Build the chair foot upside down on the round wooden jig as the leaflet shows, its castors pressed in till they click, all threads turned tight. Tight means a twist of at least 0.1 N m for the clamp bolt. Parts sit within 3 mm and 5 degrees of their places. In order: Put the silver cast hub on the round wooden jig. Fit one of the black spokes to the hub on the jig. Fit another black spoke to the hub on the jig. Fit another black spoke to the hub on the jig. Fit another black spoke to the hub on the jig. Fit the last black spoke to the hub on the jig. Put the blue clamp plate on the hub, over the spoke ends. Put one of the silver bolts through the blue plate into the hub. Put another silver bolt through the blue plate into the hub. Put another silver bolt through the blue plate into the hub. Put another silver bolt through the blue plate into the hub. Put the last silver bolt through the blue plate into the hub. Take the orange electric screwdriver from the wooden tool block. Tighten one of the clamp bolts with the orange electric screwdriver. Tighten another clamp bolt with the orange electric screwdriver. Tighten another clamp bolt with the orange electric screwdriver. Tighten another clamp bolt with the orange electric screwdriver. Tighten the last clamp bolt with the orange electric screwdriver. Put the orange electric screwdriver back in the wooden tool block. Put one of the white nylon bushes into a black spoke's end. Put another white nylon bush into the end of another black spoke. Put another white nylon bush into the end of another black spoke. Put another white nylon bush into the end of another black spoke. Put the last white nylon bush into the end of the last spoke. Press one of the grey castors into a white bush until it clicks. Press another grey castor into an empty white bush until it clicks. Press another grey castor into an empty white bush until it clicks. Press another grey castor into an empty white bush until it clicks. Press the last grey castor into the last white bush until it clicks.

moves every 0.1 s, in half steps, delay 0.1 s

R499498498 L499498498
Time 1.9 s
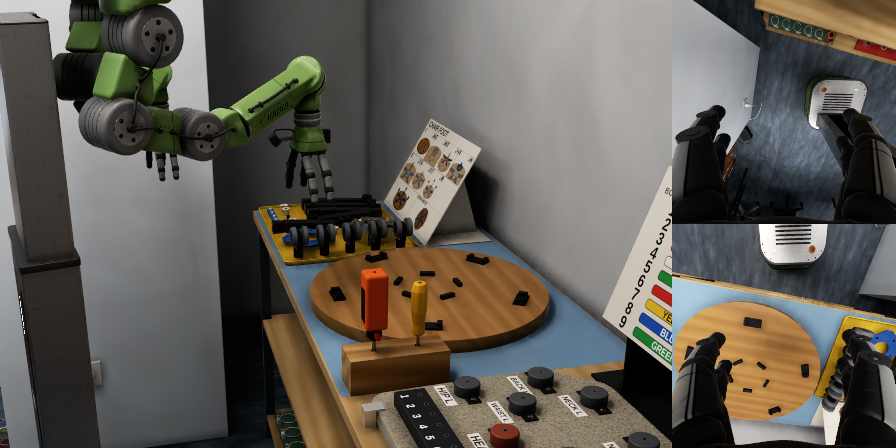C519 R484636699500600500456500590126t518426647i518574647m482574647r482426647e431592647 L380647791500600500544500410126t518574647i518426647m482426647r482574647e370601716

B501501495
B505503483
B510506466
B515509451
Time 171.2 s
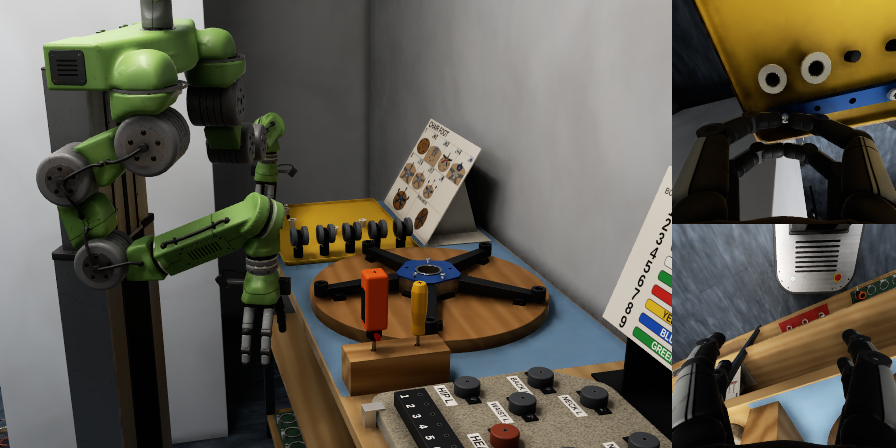C519 R466686609500600499513501599126t518426647i518574647m482574647r482426647e392644612 L440696856491600500498500400005t518511631i518490631m482494630r482506630e439626780

L499494498
L499486498
L501470498
L503456497
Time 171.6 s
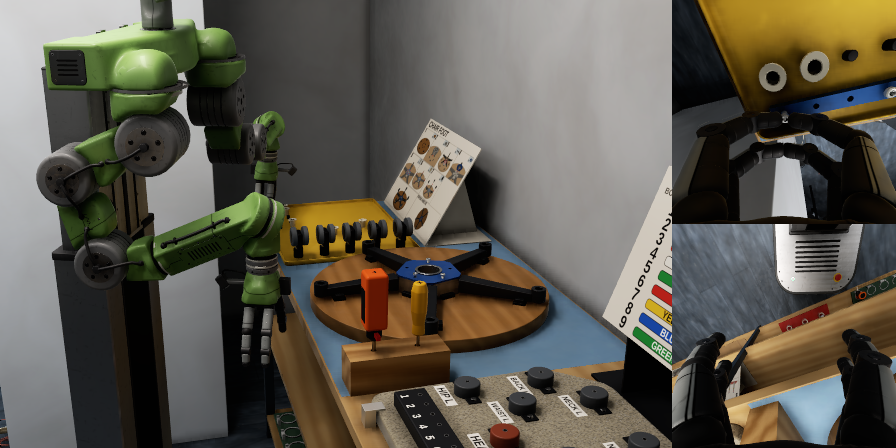C519 R466686609500600499513501599126t518426647i518574647m482574647r482426647e392644612 L440694856491600500498500400005t518511631i518490632m482494630r482506630e439626780

L513446491
L528444480
L552444468498502499500
L571448457498504499500e532500473
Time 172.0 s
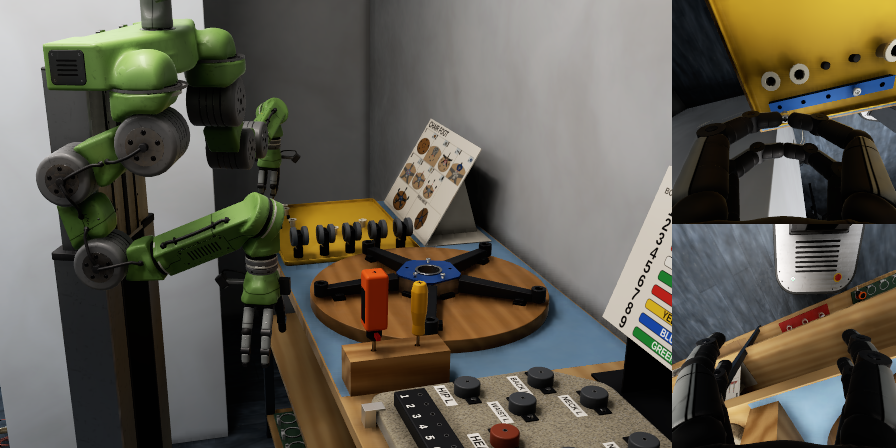C519 R466686609500600499513501599126t518426647i518574647m482574647r482426647e392644612 L445683854491600501498501400005t518511631i518490632m482494630r482506630e440624777

L589456443498506499500
L600464433498506499500
L604470428498506501500
L603474423498506501500
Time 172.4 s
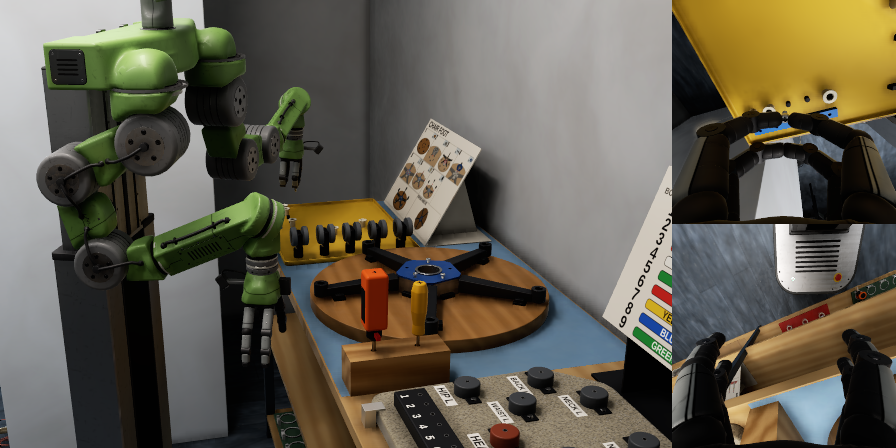C519 R466686609500600499513501599126t518426647i518574647m482574647r482426647e392644612 L464674841492600501494501400004t518511631i518490632m482494630r482506630e448625769

L601478421498506499500i499509494
L600482417498508499500
L597486414496508499500i499509494e535496453
L596488411496506499500i499509495e532498455
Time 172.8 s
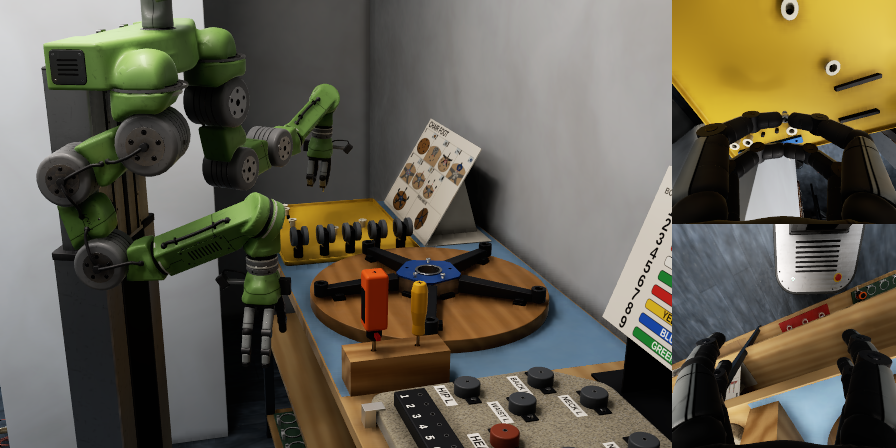C519 R466686609500600499513501599126t518426647i518574647m482574647r482426647e392644612 L485670824491600502488501401004t518511631i518491631m482494630r482506630e456624757

L594490409498506499500i499509495
L591492406498506499500i499509495
L586494400498506499500i499509495
L584494400498506499500i498509495
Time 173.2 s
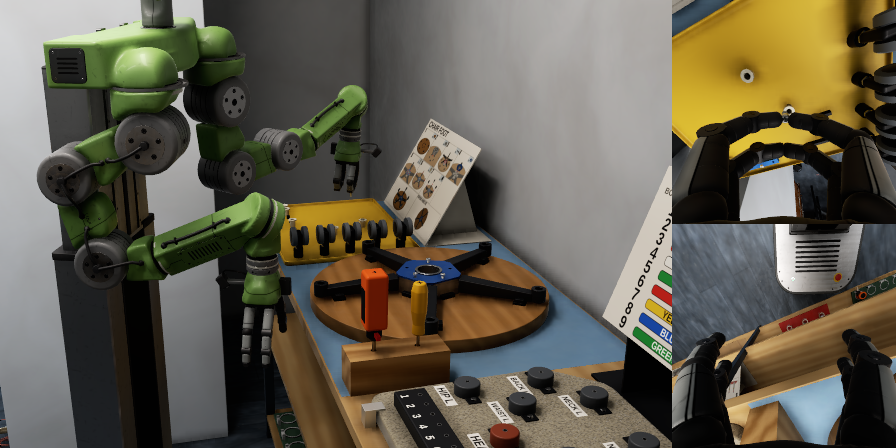C519 R466686609500600499513501599126t518426647i518574647m482574647r482426647e392644612 L505668804491600502484501401004t518511631i518491631m482494630r482506630e462624747

L583498398498506499500i498509495
L579500395498506499500i498509495
L575500394498506499500i498509495e525498461
L573500393498506499500i498509495
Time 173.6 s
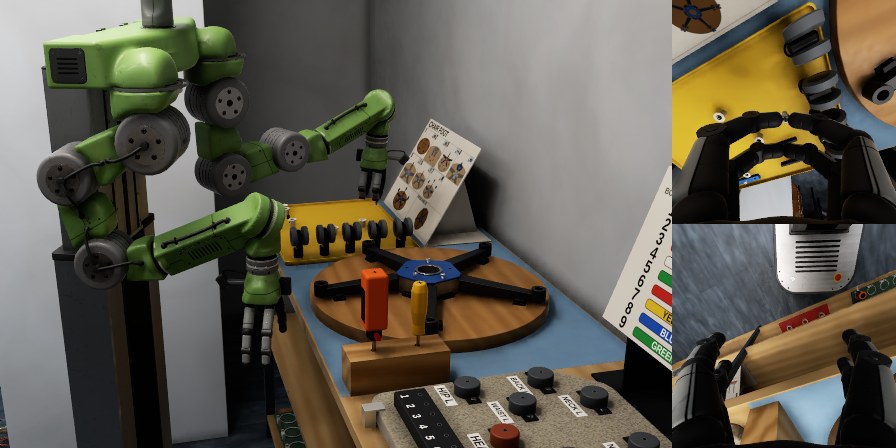C519 R466686609500600499513501599126t518426647i518574647m482574647r482426647e392644612 L522668782491600503479501402004t518511631i518491631m482494630r482506630e467621736

L570500392498506499500i498509495
L567500387498506499500i498509495
L563502386498508499500i498509495
L559502385499508498500i498509495
